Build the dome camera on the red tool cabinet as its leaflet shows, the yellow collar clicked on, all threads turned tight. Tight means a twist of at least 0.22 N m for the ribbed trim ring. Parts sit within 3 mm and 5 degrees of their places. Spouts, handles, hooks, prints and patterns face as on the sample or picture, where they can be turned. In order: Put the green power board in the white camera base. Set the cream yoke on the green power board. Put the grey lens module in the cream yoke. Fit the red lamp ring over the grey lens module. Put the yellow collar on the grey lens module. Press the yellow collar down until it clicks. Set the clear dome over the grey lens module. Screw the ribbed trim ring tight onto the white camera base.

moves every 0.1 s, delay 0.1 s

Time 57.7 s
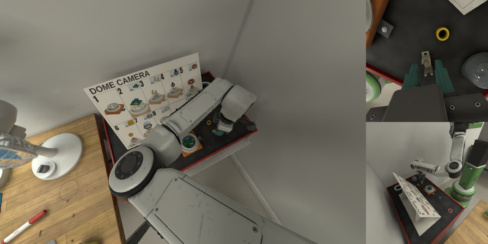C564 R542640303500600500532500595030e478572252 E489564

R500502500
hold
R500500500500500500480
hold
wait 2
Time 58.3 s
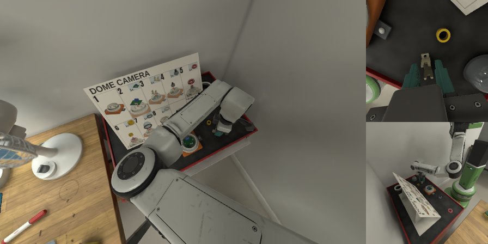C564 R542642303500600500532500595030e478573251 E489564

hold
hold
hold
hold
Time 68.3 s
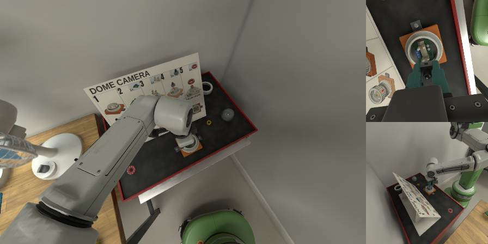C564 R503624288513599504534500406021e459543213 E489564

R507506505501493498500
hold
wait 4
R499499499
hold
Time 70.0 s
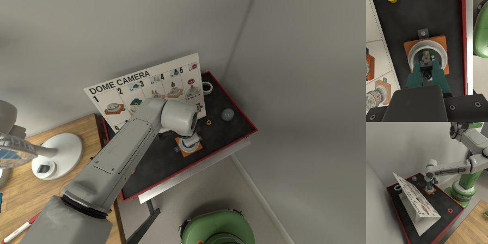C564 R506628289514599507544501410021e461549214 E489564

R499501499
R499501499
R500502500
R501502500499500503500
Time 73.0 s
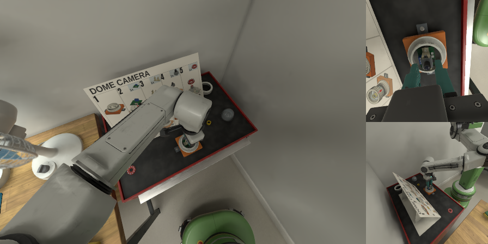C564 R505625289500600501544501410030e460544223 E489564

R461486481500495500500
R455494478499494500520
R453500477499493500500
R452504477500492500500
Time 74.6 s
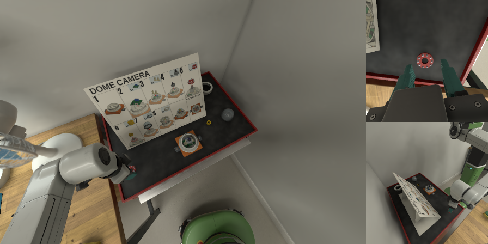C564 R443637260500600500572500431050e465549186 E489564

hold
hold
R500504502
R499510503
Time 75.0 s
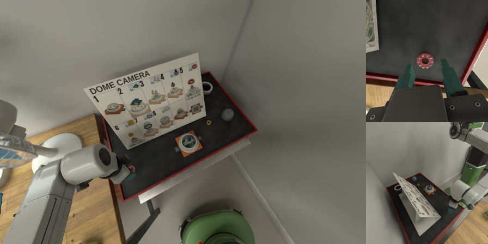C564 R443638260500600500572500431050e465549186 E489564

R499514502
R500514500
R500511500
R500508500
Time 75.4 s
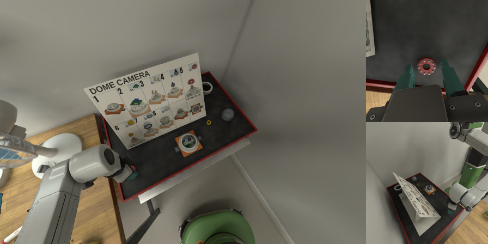C564 R443644261500600500572500431050e465552188 E489564

R500504500
hold
hold
R500499500500500500479
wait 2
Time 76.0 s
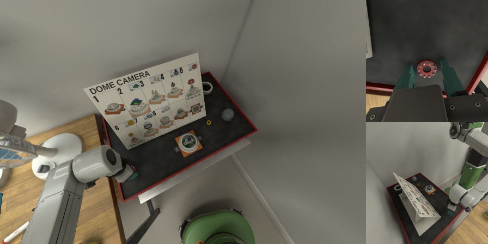C564 R443645261500600500572500431050e466554189 E489564

R500500500
hold
hold
hold
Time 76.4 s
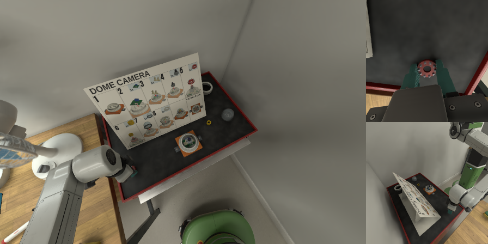C564 R443645261500600500572500431033e466554189 E489564

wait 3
R500495500
R502488500
R507477503500498500500
R514469507500496499500e496481497
R526468512500492499500e495481501
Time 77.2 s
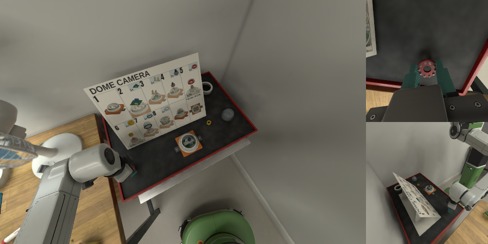C564 R444640261499600500573500432033e465551187 E489564

R536471517500489500500
R542476519500486500500
R544481520500484499500
R545485521500483499500
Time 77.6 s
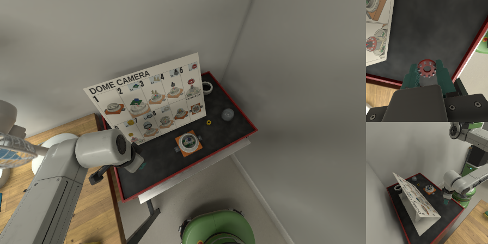C564 R458628267500600500583500444033e463545189 E489564

R546488522500483500500e495502522
R547490522500483500500e495503527
R547492522500482500500e495505529
R547496522500482500500
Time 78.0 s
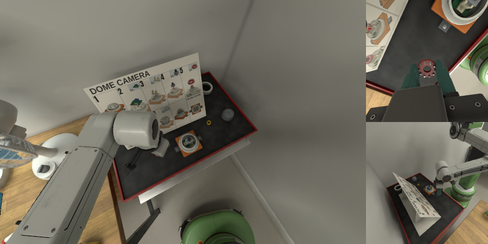C564 R478623276500600500594500466033e462546197 E489564

R547498522500483499500
R544501520500485499500
R538504517500487500500
R527506513500490500500
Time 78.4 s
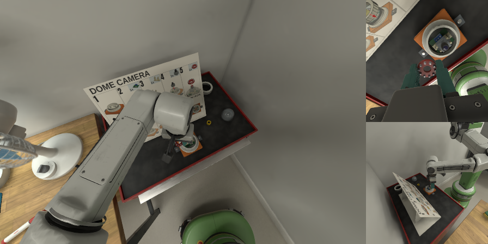C564 R497621285500600500600500490033e461551212 E489564

R517507509500494500500
R508504504
R503501501500499500500
hold
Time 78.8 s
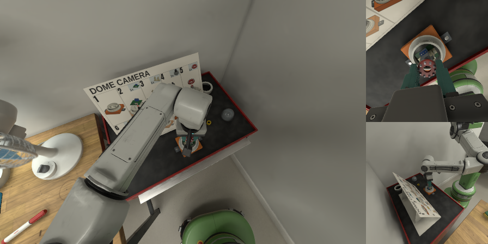C564 R506624289500600500600500500033e463556220 E489564

R500500499
hold
R500501500500498500500
R500503500500496500500
R500504500
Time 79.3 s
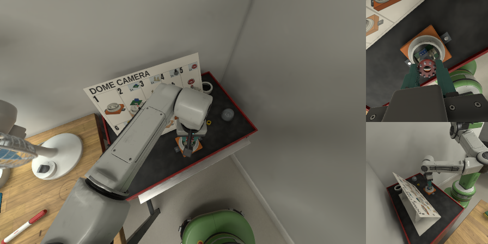C564 R506624289500600500600500502033e463556219 E489564

R500504500500498500500
R500504500
R500504500
R500504500
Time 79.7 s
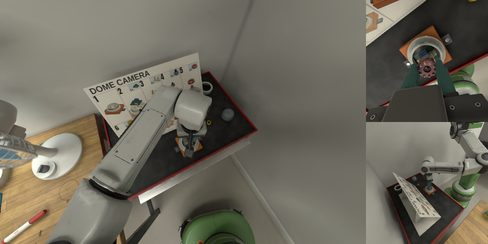C564 R506626289500600500600500505033e463558219 E489564

R500505500
R500505500e500500500
R500505499e500499500
R500504500
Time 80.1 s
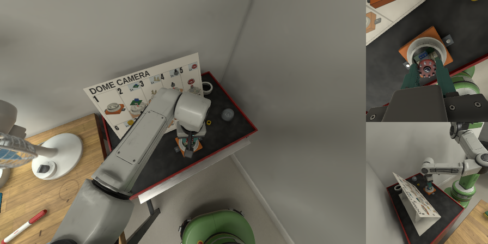C564 R506628289500600500600500505033e464559219 E489564

R501504500
hold
hold
R500500500500500500511
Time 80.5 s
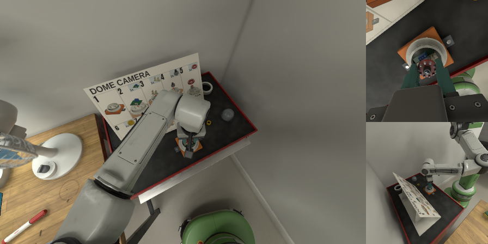C564 R506630289500600500600500505033e464559219 E489564

hold
hold
hold
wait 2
R500498500
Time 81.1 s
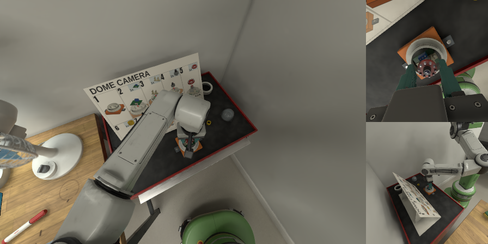C564 R506630289500600500600500505044e464559219 E489564

R500490500
R501482501500500500495
R509481508500498500500
R517485518500494500491
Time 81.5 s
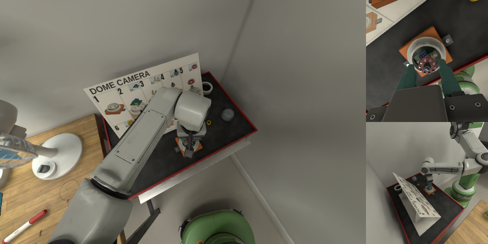C564 R506626289500600500600500505044e463557220 E489564

R527494528500490500500
R534504535500486500500
R537513538500485500500e518517551
R535518536500484500500e521517547
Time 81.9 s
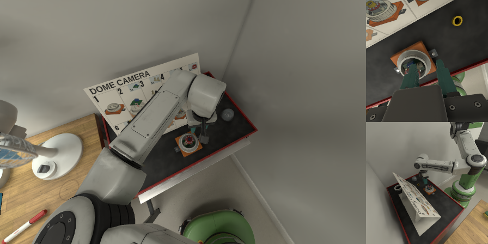C564 R517623300500600500598500519035e466561235 E489564

R530522532500484500500
R525525526501485500500
R517523517501488500500
R509517509501492500500
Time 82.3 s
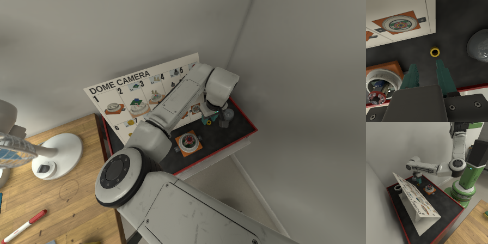C564 R530632314500600499591500541035e476568251 E489564

R503509504
R501503501500499500500
hold
hold
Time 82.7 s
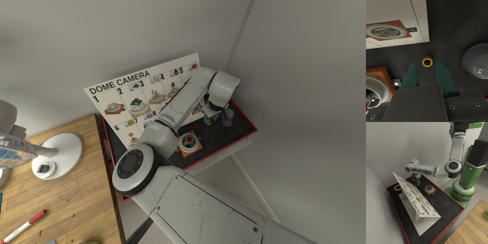C564 R532637316500600500588500548035e479572253 E489564

R501503499
R501508499
R500512499
R500513500
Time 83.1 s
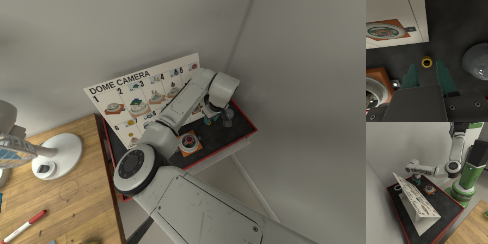C564 R533639316500600500588500548035e479573253 E489564

R500511500
R500507500
R500503500
R500501500
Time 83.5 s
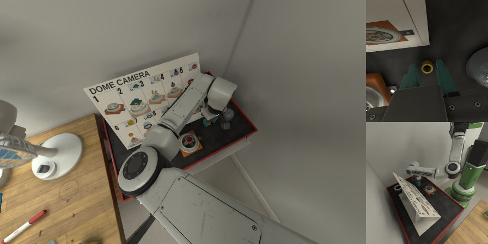C564 R533643316500600500588500548035e481575253 E489564

hold
R500500500500500500480
hold
hold
hold
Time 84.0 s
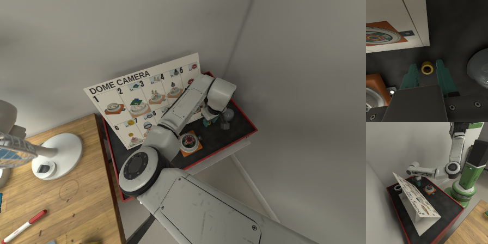C564 R533644316500600500588500548031e481575253 E489564

hold
hold
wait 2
R500495500
R499488499e496492501
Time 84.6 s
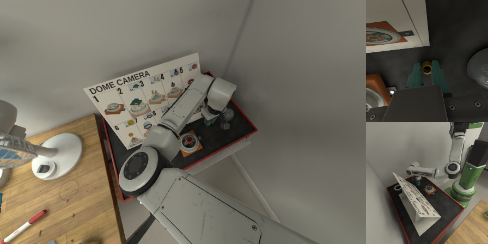C564 R533644316500600500588500548020e481575253 E489564

R496474495e490486498
R491462490e485482492
R481459481e480480480
R473463472e477480468
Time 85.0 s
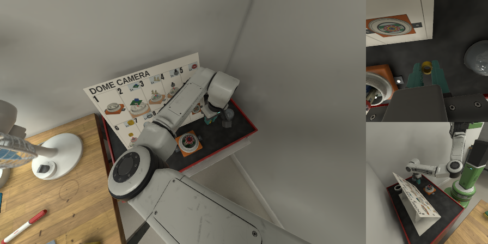C564 R531634314500600500588500548020e477570251 E489564

R467472465e477483458
R464480462e480486452
R464489463e484489449
R468497466e490492452
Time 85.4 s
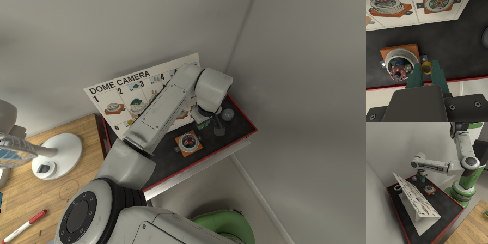C564 R517621301500600500588500548020e467563234 E489564

R476504475e495496464
R485508485
R493506493
hold
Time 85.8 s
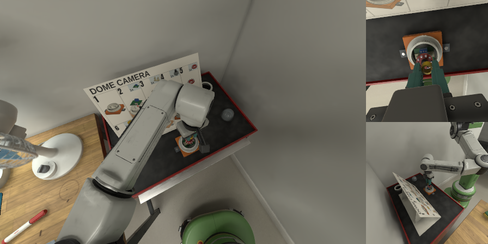C564 R506622290500600500588500548020e464561219 E489564

hold
hold
hold
R501502500
R501503500
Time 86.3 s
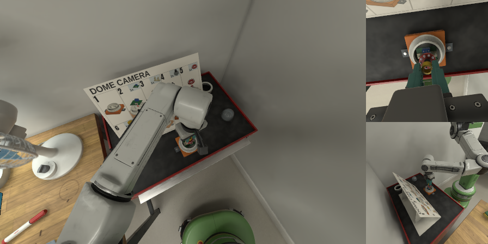C564 R506623289500600500588500548020e464561218 E489564

R501504500
R500504500
R500504500
R500504500
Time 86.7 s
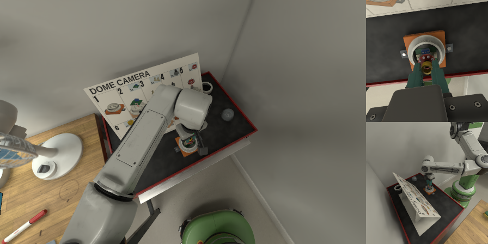C564 R506625289500600500588500548020e465562218 E489564

R500504499
R500504499
R500504500
R500503500
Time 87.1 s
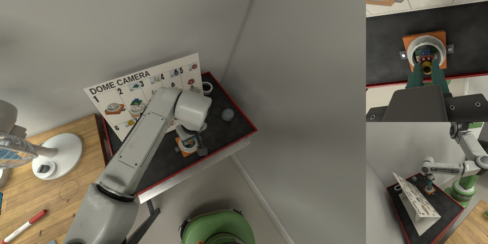C564 R506626289500600500588500548020e465563217 E489564

R500502500
hold
hold
R500501500500500500510
R500501500500500500508
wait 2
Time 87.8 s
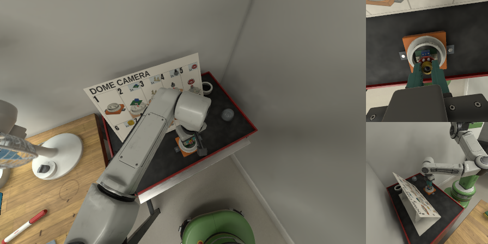C564 R506627289500600500588500548020e465563217 E489564

hold
hold
R500497500
R500494500
R500493500
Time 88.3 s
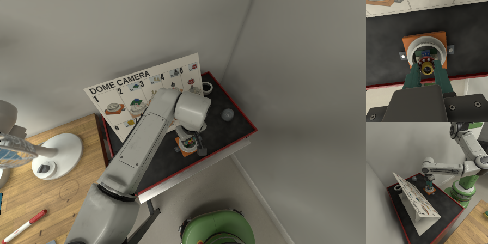C564 R506627289500600500588500548028e465563217 E489564

R500494500
R500496500
hold
hold
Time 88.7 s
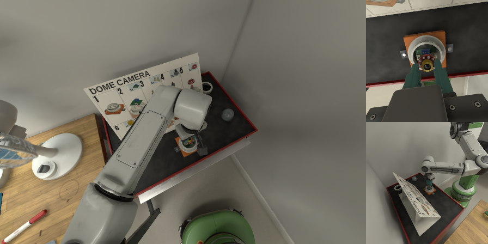C564 R506625289500600500588500548028e465562218 E489564

R500499500500500500482
hold
hold
hold
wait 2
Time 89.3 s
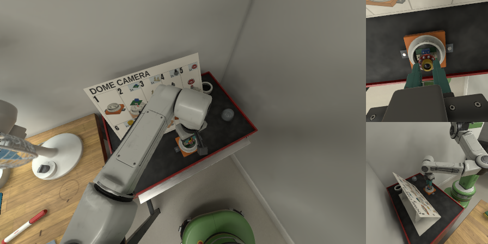C564 R506624289500600500588500548019e465562218 E489564

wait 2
R501500500
R501502500
R500505499
R500507499
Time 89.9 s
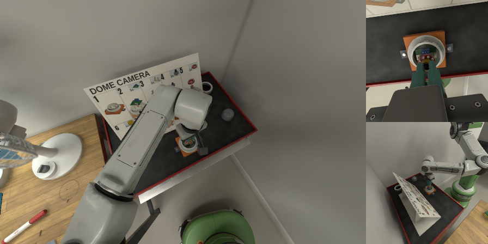C564 R506625289500600500588500548010e465562218 E489564

R500508500
R500512500
R500515500
hold
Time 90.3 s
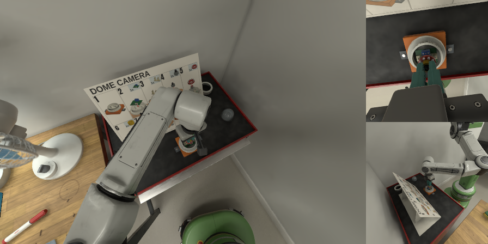C564 R506626289500600500588500548010e465563218 E489564

hold
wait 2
R500509499
R500503499
R500497500
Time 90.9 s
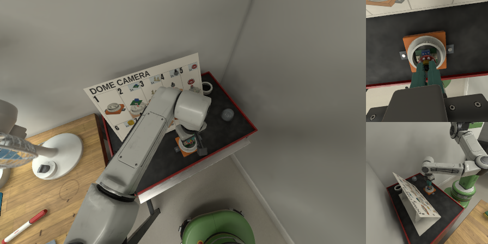C564 R506626289500600500588500548010e465563217 E489564

R501491500
R501491500e497493501
hold
hold
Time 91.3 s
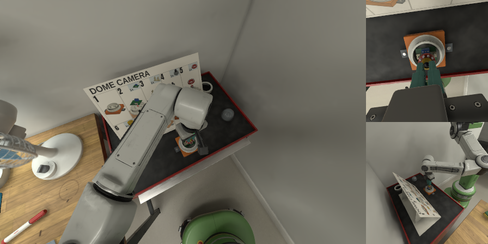C564 R506623289500600500588500548010e465562218 E489564

hold
R500498500
R501496501500500500528
R509491506
R519488513500500500540
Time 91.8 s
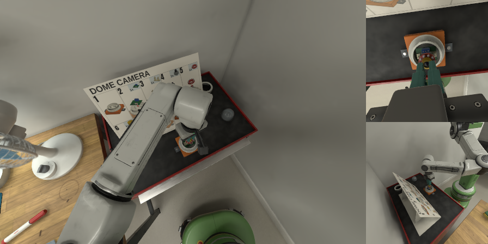C564 R506623289500600500588500548010e464561218 E489564

R530491522500500500540
R539495529500500500540
R543499531500500500540e514505554
R544501532500500500537
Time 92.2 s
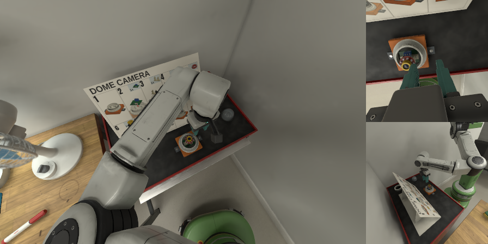C564 R518619298500600500588500548039e467563233 E489564

R544504532
R543506532
R542509531501500500500
R542511530e529505542
